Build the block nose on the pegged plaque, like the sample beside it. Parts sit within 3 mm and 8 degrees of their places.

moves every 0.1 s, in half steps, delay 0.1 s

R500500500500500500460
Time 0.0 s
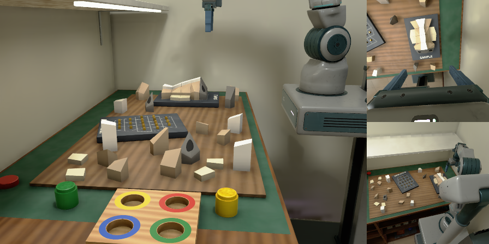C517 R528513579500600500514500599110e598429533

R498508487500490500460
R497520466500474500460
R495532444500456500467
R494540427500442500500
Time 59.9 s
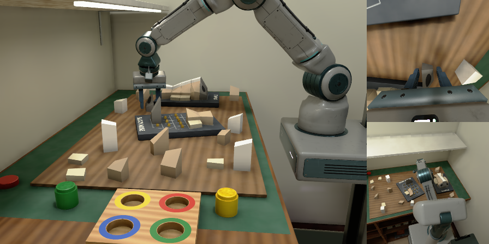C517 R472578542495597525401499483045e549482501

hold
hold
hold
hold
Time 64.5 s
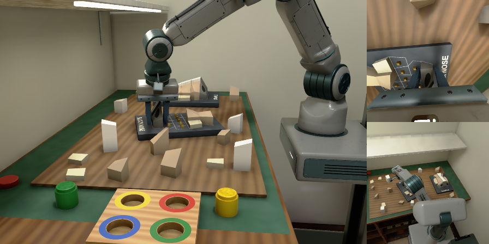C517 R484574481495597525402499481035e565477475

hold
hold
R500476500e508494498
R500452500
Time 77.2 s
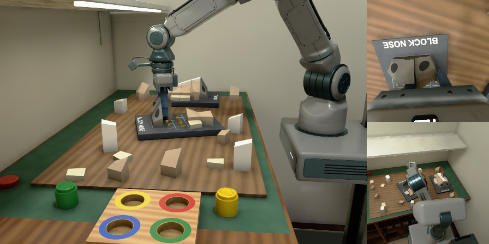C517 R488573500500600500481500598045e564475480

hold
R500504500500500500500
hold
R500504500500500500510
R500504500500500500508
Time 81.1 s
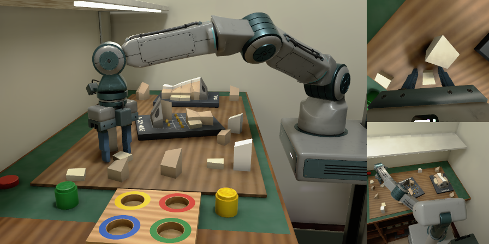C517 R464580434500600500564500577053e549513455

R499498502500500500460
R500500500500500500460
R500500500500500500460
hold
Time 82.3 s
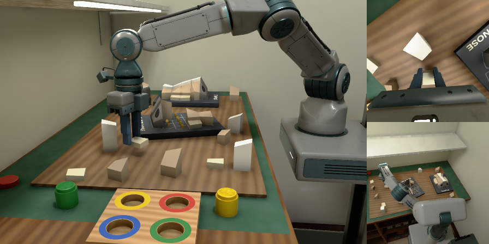C517 R476572446500600499541501591027e562494456

R588476597501442498500
R579478599501444498500e558418552
R571480596501446498500e550432554
R553486588501452498500e536448553
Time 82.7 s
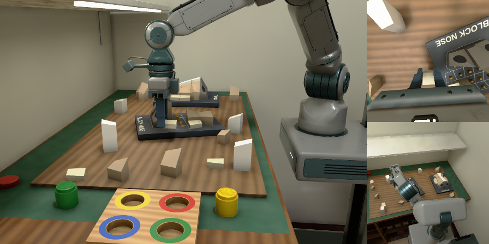C517 R493568466500600499502501600027e574476467

R536488578502462501500
R518492549502478501500
hold
hold
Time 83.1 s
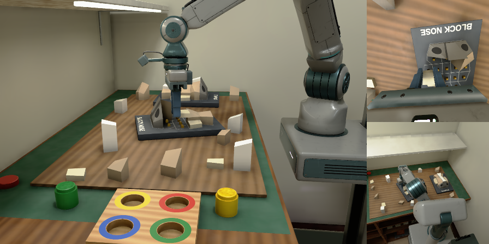C517 R498566477500600500484500599027e578470474

hold
R496516500
R493530500
R497530501
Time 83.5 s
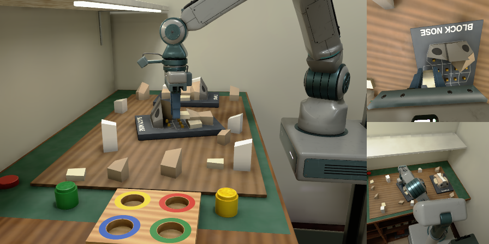C517 R497570477500600500484500599027e576472473

R502520501
R504516500
R503518499
R501516498
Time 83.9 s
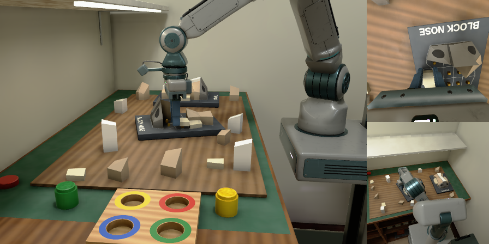C517 R498574477500600500484500599027e575473472

R500512500
hold
R500502500
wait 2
R500502500500500500515
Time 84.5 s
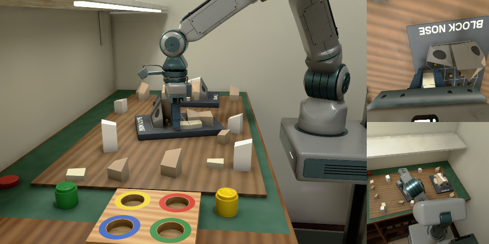C517 R498575477500600500484500599027e574473472

hold
hold
hold
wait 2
R500490500
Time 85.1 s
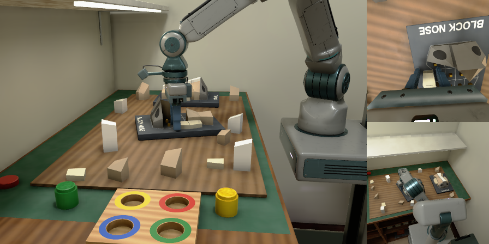C517 R498575477500600500484500599042e574473472

R498476499
R495448493501504498500
R492428482504510498500e520492493
R492430458503516499500
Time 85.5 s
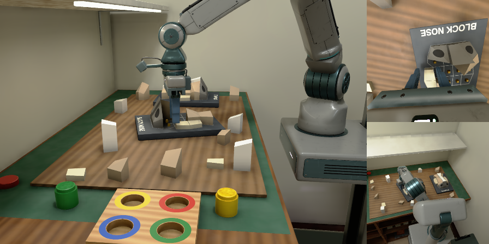C517 R497566475501600501487499599042e577472472

R495450433503520499500
R495472412503526499500
R496486399500528500500
R498498388499528502500e505532447
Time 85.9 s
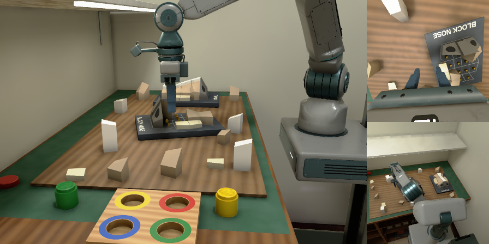C517 R496558458501600502505498600042e579474465

R500504384499530502500e502538444
R500510380499530502500e500542444
R500514384496528502500e497544450
R500516392496526502500e495544453
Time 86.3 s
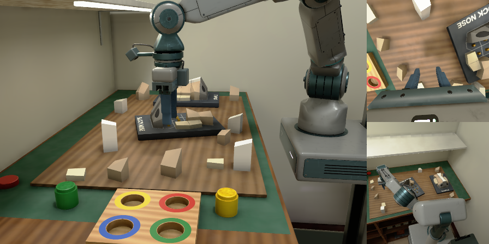C517 R496560433500600501526499597042e579483453

R501516399497526501500
R501514415497522501500
R498514435497516501500
R499508462499508502500
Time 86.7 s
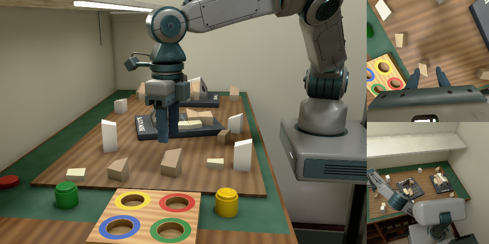C517 R496563415500600500541500591042e577491446

hold
hold
hold
hold
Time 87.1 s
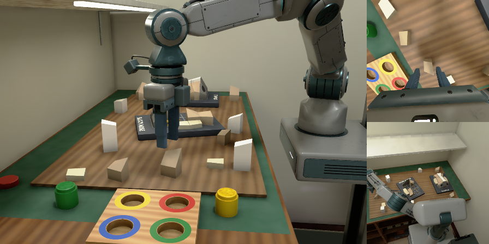C517 R496563413499600500542500591042e577492445

hold
R502522501
R502546501
R502560501501500498500
R500554500
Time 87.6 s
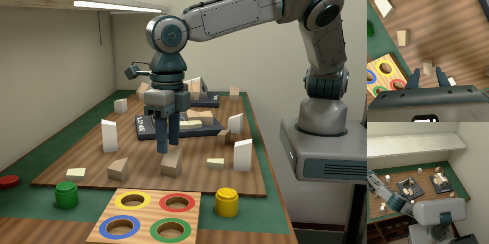C517 R496569413500600500542500591042e576494444

R499542502
R500528500
hold
R500504500
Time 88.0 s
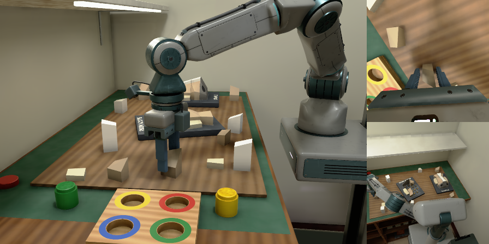C517 R496577413500600500542500591042e576497443

hold
hold
R500500500500500500460
R502498501500500500460
R502498501500500500466
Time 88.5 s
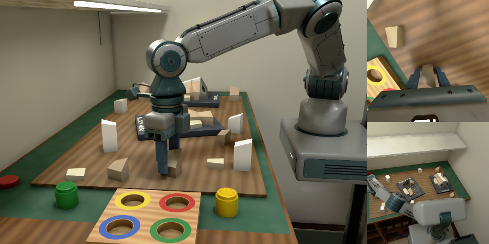C517 R496578413500600500542500591029e576497443

hold
R499494502e503504495
R499484502
R501476510500510500500
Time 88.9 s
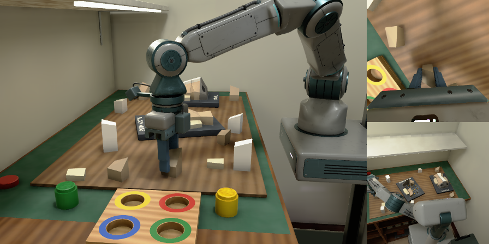C517 R496577413500600500541500591029e576497442

R503470532500528500500
R505466556500546500500
R506464573500560500500
R507466587500572500500
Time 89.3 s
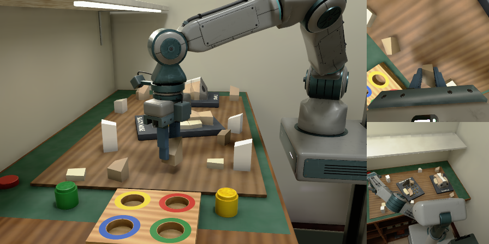C517 R497570421500600500562500578029e579491446

R506468598501582498500e522470515
R506468605501588498500e520476514
R508468611503592499500e517478514
R508470615503594499500e513480514
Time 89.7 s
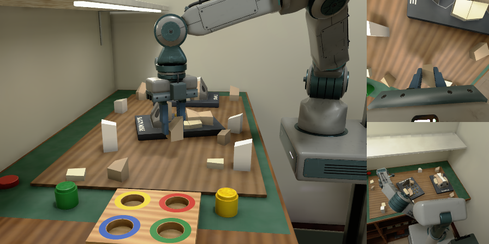C517 R498564442501600500596500529029e583485449

R509470616503594499500e506484513
R507472617503596499500e501490510
R507474617502596501500e493496508
R507478612502594501500e485502505
